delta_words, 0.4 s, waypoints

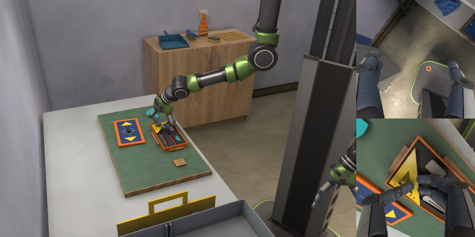R -75 751 1222, -9 100 3, 91 10 -39, 5, tips 0 -11 129, 12 10 131, -12 10 131. L 529 782 748, -9 88 -47, -84 19 51, 126, tips 0 75 145, 12 -74 147, -12 -74 147. Camera 1555, 0 50 87, 100 0 0

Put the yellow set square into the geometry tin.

R right 1 down 5 tipaway 0 close 5t500504498i500497499m500497499 L right 0
